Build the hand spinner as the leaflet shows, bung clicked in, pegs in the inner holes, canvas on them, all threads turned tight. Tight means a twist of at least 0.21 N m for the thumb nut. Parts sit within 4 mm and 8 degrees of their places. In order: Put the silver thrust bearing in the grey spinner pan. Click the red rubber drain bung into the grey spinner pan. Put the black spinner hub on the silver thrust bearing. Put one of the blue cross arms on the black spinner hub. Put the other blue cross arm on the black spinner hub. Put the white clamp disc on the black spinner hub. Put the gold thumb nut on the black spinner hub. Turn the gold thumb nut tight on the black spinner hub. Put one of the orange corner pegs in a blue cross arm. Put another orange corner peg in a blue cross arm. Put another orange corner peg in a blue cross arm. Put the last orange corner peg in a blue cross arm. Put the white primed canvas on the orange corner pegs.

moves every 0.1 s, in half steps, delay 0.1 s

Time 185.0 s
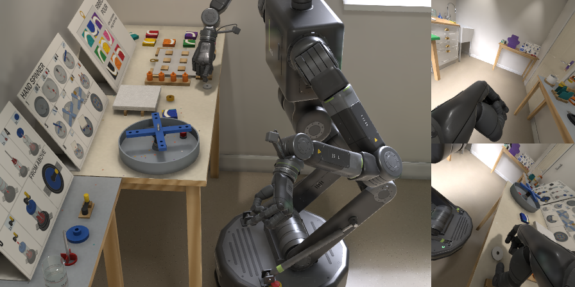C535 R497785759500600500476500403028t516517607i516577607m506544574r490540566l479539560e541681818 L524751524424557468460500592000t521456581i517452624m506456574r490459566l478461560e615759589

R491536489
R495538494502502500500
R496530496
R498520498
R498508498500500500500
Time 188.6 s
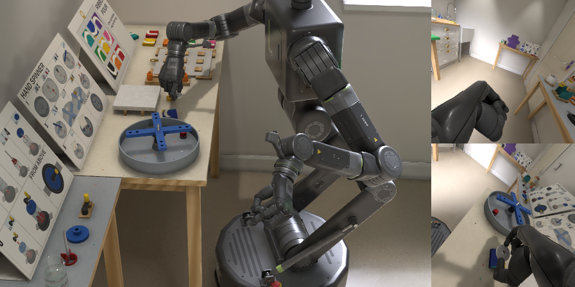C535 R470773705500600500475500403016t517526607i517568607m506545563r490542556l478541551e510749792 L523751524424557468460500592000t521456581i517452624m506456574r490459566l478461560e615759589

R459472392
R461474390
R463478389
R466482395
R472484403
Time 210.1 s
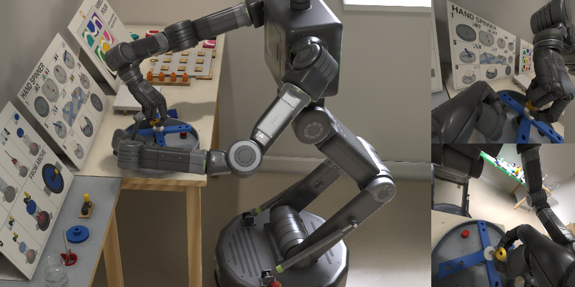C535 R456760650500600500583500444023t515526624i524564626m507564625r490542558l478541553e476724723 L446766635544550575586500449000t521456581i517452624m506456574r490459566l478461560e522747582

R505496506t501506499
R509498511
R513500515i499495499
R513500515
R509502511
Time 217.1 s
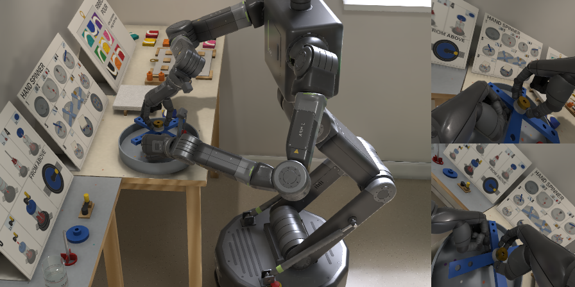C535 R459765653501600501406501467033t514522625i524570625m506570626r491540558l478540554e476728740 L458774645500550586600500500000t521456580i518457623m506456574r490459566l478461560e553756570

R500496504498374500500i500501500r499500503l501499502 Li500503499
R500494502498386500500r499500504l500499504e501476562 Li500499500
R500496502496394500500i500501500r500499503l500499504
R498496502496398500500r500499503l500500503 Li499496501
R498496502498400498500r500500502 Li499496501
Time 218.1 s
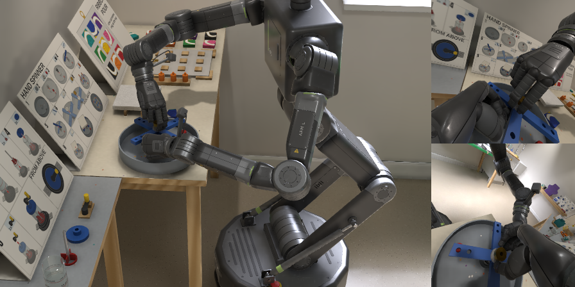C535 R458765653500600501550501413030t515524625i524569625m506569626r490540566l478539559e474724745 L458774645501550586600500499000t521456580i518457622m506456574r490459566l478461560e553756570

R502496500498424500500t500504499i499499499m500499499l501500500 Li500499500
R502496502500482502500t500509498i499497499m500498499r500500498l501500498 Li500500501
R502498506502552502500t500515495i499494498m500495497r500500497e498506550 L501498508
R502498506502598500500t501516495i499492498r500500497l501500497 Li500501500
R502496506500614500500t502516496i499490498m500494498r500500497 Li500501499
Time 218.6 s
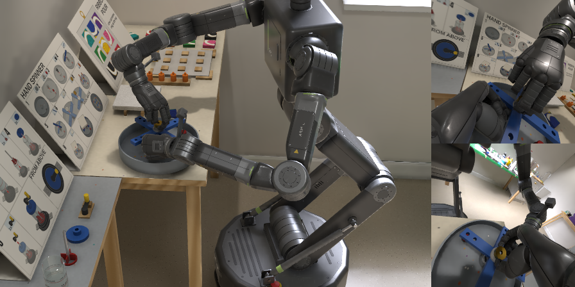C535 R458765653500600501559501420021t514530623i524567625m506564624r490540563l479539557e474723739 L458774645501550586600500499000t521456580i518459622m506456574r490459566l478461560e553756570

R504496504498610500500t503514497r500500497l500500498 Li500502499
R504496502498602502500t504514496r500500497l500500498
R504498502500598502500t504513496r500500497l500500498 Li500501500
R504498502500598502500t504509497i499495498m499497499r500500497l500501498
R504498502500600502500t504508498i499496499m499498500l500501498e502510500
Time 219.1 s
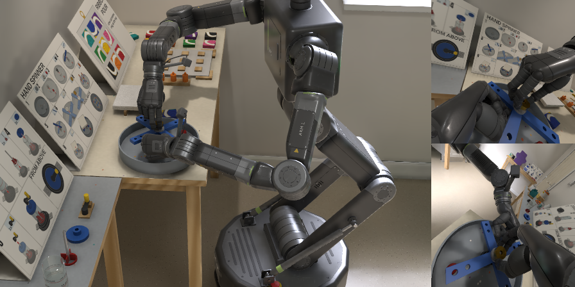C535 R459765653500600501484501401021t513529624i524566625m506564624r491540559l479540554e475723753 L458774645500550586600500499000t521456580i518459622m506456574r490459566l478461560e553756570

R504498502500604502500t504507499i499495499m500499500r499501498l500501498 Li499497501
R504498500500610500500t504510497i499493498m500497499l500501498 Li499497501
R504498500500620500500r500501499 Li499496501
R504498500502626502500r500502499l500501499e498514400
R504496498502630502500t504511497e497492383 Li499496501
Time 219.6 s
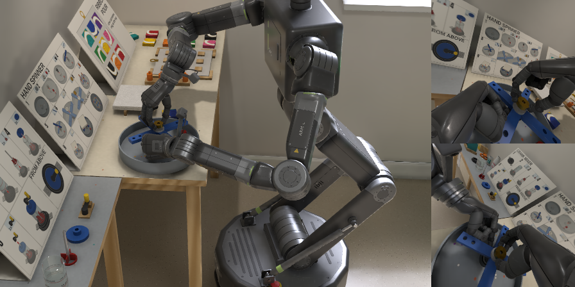C535 R459765654502600500411501454021t514529624i524566625m506564624r490541557l478541551e476727746 L458774645500550586600500499000t521456580i518455623m506456574r490459566l478461560e553756570

R504496498502614502500t503507498i499495499m500498499r500501500e494462395 Li499496501
R504496500502566502500t500501500i500499500m500499500r500499500e493456435 Li500498500
Rt500499500i500501500m500501500l500499500 Li500498500
Rt500499500i500502500m500501500r500499500e496480494
R502496502502480500500t501498500i500502500m500502500 Li499498500
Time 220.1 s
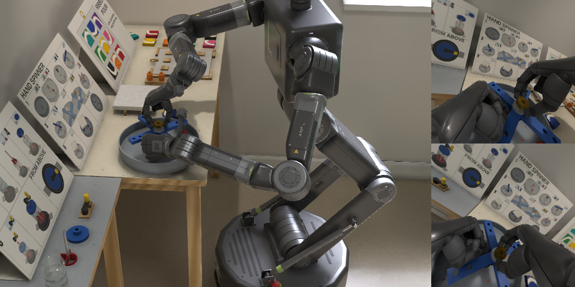C535 R459765653500600500401500515024t513528624i524567625m506565625r490541556l478541551e475722729 L458774645500550586600500500000t521456580i518454624m506456574r490459566l478461560e553756570

R500496502500434500500t501497500i500503500m500502500
R500498504500392500500i500502500m500503500 Li499497501
R500498506500374500500t500498500
R500498506500374500500m500501499
R500496504498382500500t500498500m500501500r500499504l501499503e504480575 Li499497501
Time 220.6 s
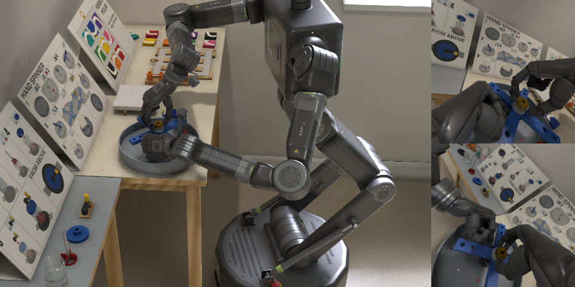C535 R459765653501600502421502439031t514524624i524570625m506569624r490541556l478541551e473718748 L458774645500550586600500500000t521456580i517453624m506456574r490459566l478461560e553756570

R500496502496394500500t501498500m500502500
R498496502496402500500i499501500m500502501l501498503 Li499497501
R498496502498408500500r500501504l500499504
R498496502498410500500r500500504l500500504
R500496502498410498500r500500504
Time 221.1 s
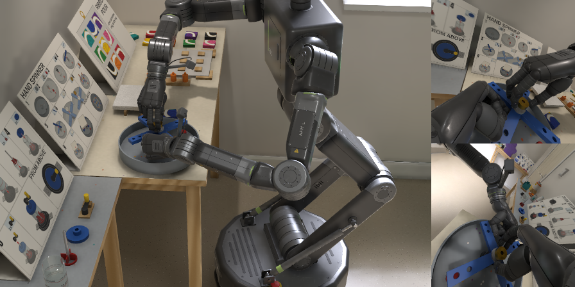C535 R459764653500600501492501400034t515523624i523571625m506571625r490540563l478539557e474715753 L458774645500550586600500500000t521456580i517451625m506456574r490459566l478461560e553756570

R500498502498406498500t500500501m501500500l500500502
R500496500498402500500t500501501i500499500m501498500r500500502e502542430
R502498500498392500500t500504500i500496500m500495500
R502500502500384500500t500505500m500495500 Li499500500
R502496502500418500500t500505500i500496500m500496500 Li500501500
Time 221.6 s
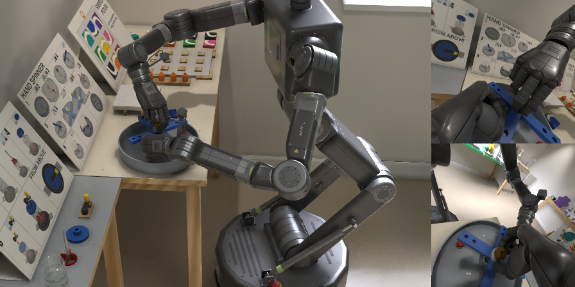C535 R458765653500600500571500430027t515526624i523568625m506567625r490540566l478539559e474721735 L458774645500550586600500500000t521456580i517451625m506456574r490459566l478461560e553756570

R502496502500468500500t500502500i500499500m500499500
R502498504502538502500t501508498i500497499m500497499r500500498l501500499
R502498506502592502500t501514496i499495499m500494498r500500497l501500497
R502498506500614500500t501516495i499493498m500493497
R504496504498610500500t503515496i499491498m499492497r500500497l501500497e505498589
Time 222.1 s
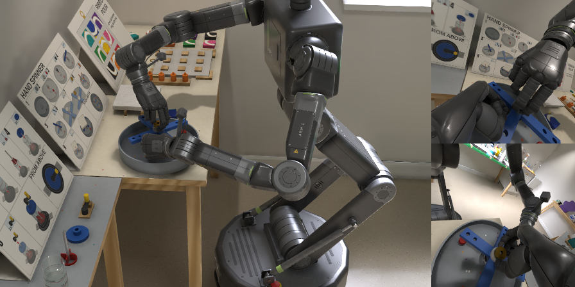C535 R458765653500600501545501411021t513530624i524567625m507565625r491540563l479539557e474723744 L458774645500550586600500500000t521456580i517450625m506456574r490459566l478461560e553756570

R504496502498602502500r500500497 Li500502499
R504496502500598502500t504514496i499491498l500501498e504492545
R504496502498596500500m500494498r500500497l500500498
R504498502498596500500t504512497i499492498m500495498l500500498 Li501504499
R504498502500600502500t504511497i498493498r499501497l500501498
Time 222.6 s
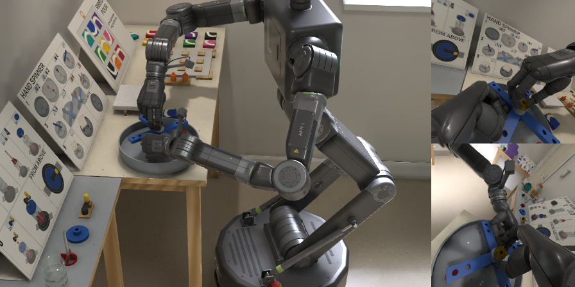C535 R458765654501600501465501406021t514530624i524566625m506564624r491540559l479539553e475722754 L458774645500550587600500500000t521456580i517450625m506456574r490459566l478461560e553756570

R504498502500604502500t504510498m500496499 Li501505498
R504498500500612502500t504509498i499494498m500497499l500501499
R504498500500624502500t503509498r500501499l500501499
R504496500502632502500i499494499e501518386
R506496500502630502500t502507498i499495499m500498499e500488382 Li501506498
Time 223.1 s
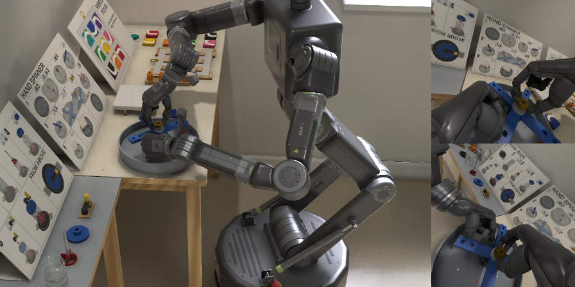C535 R459765654501600500406501466021t514529624i524566625m506563624r490541557l478541551e475725744 L458774645500550586600500500000t521456580i517450625m506456574r490459566l478461560e553756570

R504496500502588502500t501503500i500498500m500499500e499472418
Rt500499500i500500499m500501500r500499500
Ri500501500m500501500 Li501507497
Rt501499500i500502500m500502500 Li501508497
Rt501498500i500503500m500502500l500499501 Li502509496
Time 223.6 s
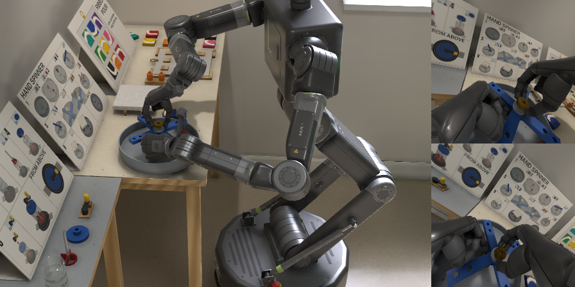C535 R459765653500600500401500516025t514527624i524568625m506566625r490541557l478541551e475723728 L458774645500550586600500500000t521456580i517452624m506456574r490459566l478461560e553756570

Rt501496500i500504500m500503500 Li502509496
Ri500502500
Ri500499500 Li501506498
hold
R500498502500502500500i500499500
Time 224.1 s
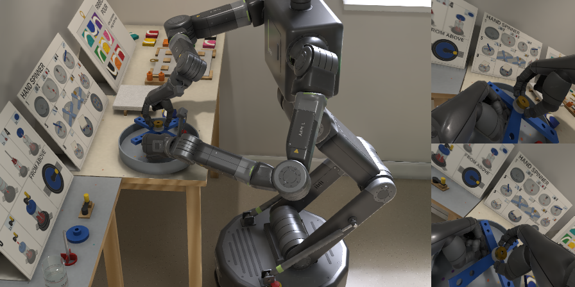C535 R459764653500600500401500515031t515523624i524570625m506569625r490541557l478541552e475723728 L458774645501550586600500499000t521456580i519462621m506456574r490459566l478461560e553756570

Li499499500
R502498502 Li499498500
Rt500499500i500501500m500501500r500500502l500500502 Li499497501
Rm500502500r500501505l500499503 Li498495502
Ri500501500r500500505
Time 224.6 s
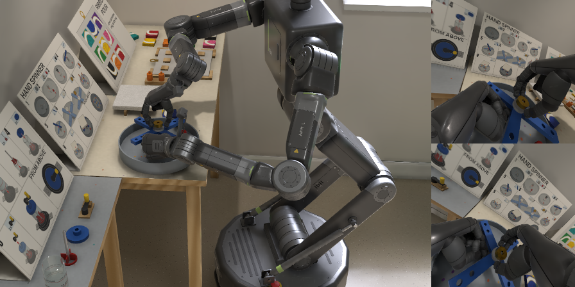C535 R459764653500600500401500516032t515523624i524570625m506570625r490540558l478540553e475723728 L458774645501550586600500499000t521456580i519461620m506456574r490459566l478461560e553756570

R500498502500480500500m501501500l501498503e493478517
R500498502500440500500i500501500r500500502l501499503e486460555
R498498504500404500500r500500502
R500498506498388500500r500500502l501500502
R502498506498384500500r500500502
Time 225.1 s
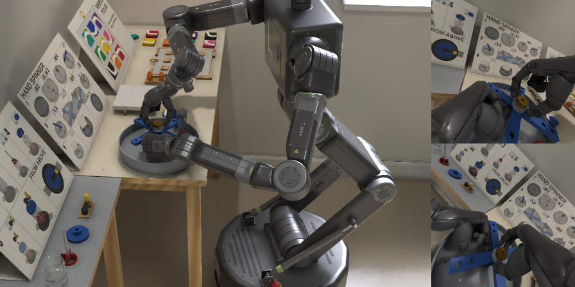C535 R459765653500600501407501463034t515522624i524571625m507571625r490541564l479538558e473717742 L458774645501550586600500499000t521456580i519460621m506456574r490459566l478461560e553756570

R502496504498386500500r500500502l500500501
R500496502498390500500l500501501
R498496502498402500500
R498496502496410500500
R500496502498412500500
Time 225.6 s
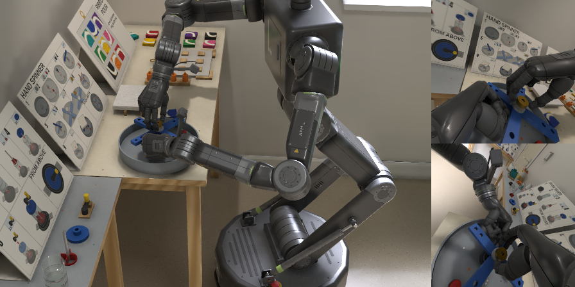C535 R459765654500600502463501407034t515522624i524571625m507571625r490541566l479539559e474715754 L458774645501550586600500499000t521456580i519460621m506456574r490459566l478461560e553756570

R500496500498412498500
R500498500498410498500
R500500500498404498500
R500498502498396500500t500503500i500498500m500497500
R502498500498388500500t500505500i500496500m500495500
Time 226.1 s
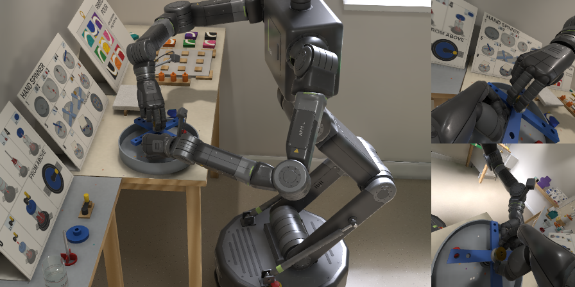C535 R458765653500600501538501407034t515523624i524571625m507571625r490541566l479539559e473718748 L458774645501550586600500499000t521456580i519460621m506456574r490459566l478461560e553756570

R502496500498396500500
R504496500500436500500t500501500i500496500m500497500
R502496502500486502500t500501500i500501500m499500500e499490484
R500500506502552502500t501507498i499499499m500498499r500500499l500500499
R500500506502598502500t501514497i499496499m500495498r500500497l500500497e498498596
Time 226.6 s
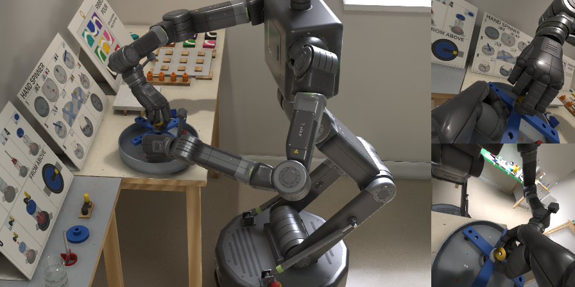C535 R458764653500600500578500438026t515526624i524567625m506566625r490541566l479539559e473718731 L458774645501550586600500499000t521456580i519460621m506456574r490459566l478461560e553756570

R504498506500610500500t502516496i499494499m500494498e500486600
R504496504498604500500i499493499r500500497l501500497
R504498502498596500500t503514496i499491498m499492498r500500497
R504498502498588502500r500500497l501501498e501462540 Li499497501
R504498502498582502500t503515496r500500497l500500498e498452522
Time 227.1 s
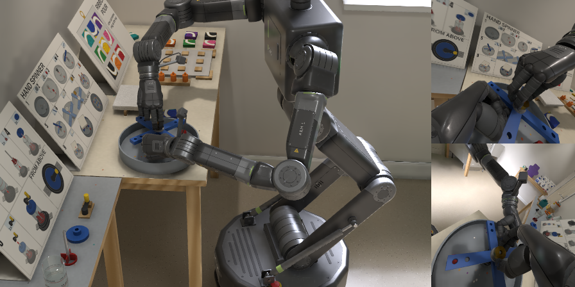C535 R458765653500600501504501400021t514529624i524566625m506564625r490540561l479539555e473714751 L458774645501550586600500499000t521456580i519459621m506456574r490459566l478461560e553756570

R504498502498580502500t503514496m500494498r500500497l500500498
R506498502500584500500t503513496i499493498m500495498l500500498 Li499499501
R504498500500588500500t503512497i499494499m500496498r500501498l500501498
R504498500500594500500t503510498i499495499
R504498500500608502500m500496499r499501499l500501499e493514433
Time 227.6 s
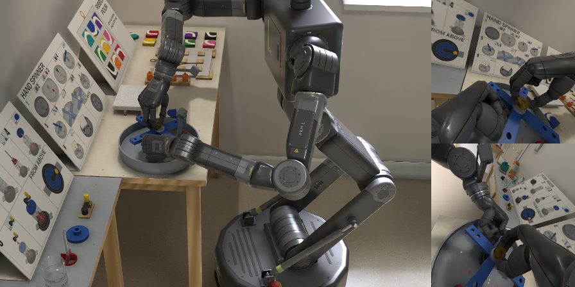C535 R458765654501600501438501422021t514529624i524566625m506563624r491541558l479540552e473708753 L458774645501550586600500499000t521456580i519460621m506456574r490459566l478461560e553756570

R504498500500622502500m500497499r499501499l500501499
R504498498500632502500t503509498i499496499e499514384
R504498498502622502500t503506498i500497499m500498499
R504498498502576502500t501502500i500499500m500499500
R504498500t500499500i500501500m500501500r500500501l500499501
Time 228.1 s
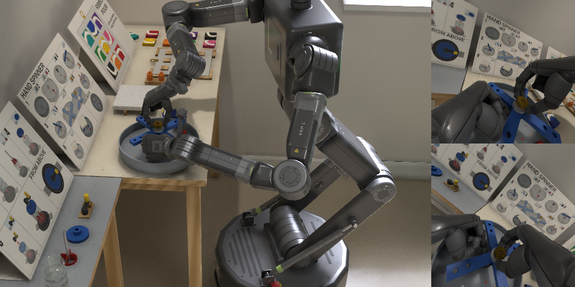C535 R459765653500600500401500513023t513528624i524566625m506564625r490542557l478541551e473713729 L458774644501550586600500499000t521456580i518459622m506456574r490459566l478461560e553756570

Ri500501500m500501500
R502498502502486500500t501498500i500502500m500502500 Li499498500
R502498502502444500500t501498500i500503500m500502500
R502498502500400500500t501496500i500504500m500504500e493482588
R500496506500374500500i500502500m500503499 Li499498501
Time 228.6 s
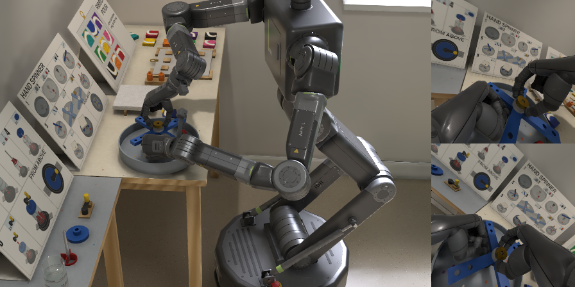C535 R459765653500600501402500482030t513524624i524570625m506568625r490542558l478540552e472711737 L458774645501550586600500499000t521456580i518459621m506456574r490459566l478461560e553756570

R500496506498372500500e502478600
R500496504498386500500m500501500r500500502l501500502e504472575
R500496502498400500500t501500500l501498503 Li500500501
R500494502498410500500m500501501r500497504l501499505
R500496502498414500500r500497504 Li500501500
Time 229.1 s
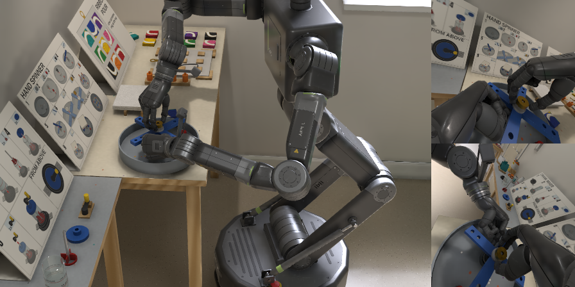C535 R459765653500600501457501410034t514522624i524571625m506571625r490541560l479539555e473706753 L458774645501550586600500499000t521456580i519460622m506456574r490459566l478461560e553756570

R498496504498418500500r500498503l500500503
R498496502498420498500r500500502
R500496500498414498500l500500502e500556470 Li500499500
R500498500498408500500r500501501e504584448
R502500502498400500500t501503500i500498500m500496500r500501502e506584424 Li499497501
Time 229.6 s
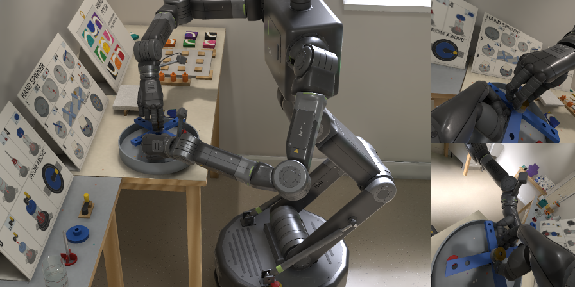C535 R458764653500600501527501404034t514523624i524571625m506571625r490539564l478539559e473715749 L458774645501550586600500499000t521456580i519460621m506456574r490459566l478461560e553756570

R502500502500388500500t501505500i500496500m500495500 Li499496502
R502498500500388500500i500496500m500495500
R502494500500426500500t500501500i500498500m500499500
R502496502500482500500t500504499m500499499 Li499496502
R500498506502550502500t500510497i500497499m500496498r500501498l501500498 Li499496501
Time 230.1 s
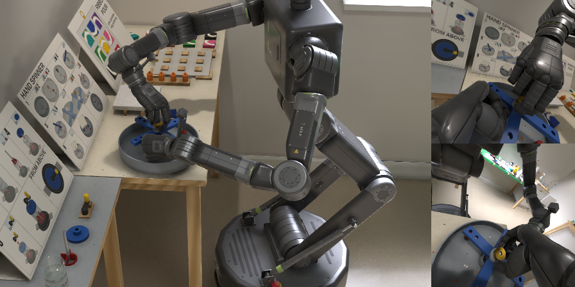C535 R458764653501600500581499442026t515526624i524567625m506566625r490540566l478539559e474720731 L458774645501550587600500499000t521456580i519460621m506456574r490459566l478461560e553756570

R500500506502598502500t501515496i499495498m500494497r500500497
R502498506500614502500t502511498i499496499m500496499r500500497l501500497 Li498495502
R504496504498608502500t503511498i499495499m500496499r500500497e505492585
R504496502498602500500t503512496i499493498m500495498r500500497l501500498
R504498502498598500500t503514496i499491498m500492498r500500497l500500498e505492543 Li499496501
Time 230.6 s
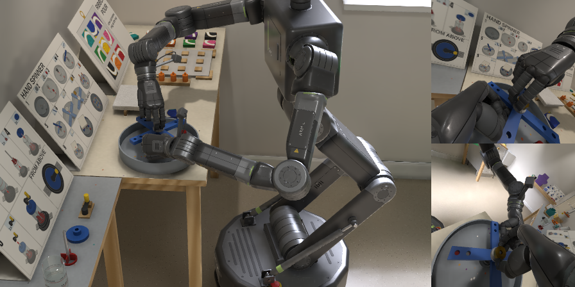C535 R458765653500600501509501400021t514530624i523567625m506564624r490540561l479539556e475721751 L458774645501550586600500499000t521456580i518458622m506456574r490459566l478461560e553756570

R504498502498596500500r500500497l500500498
R504498502500598502500t503515496l500500498
R504498502500598502500r500501498l500501498 Li499496502
R506498500500602502500t503514496i499493498m500494498r500501498l500501498
R506498500500616502500t503513497m500495498 Li499497501
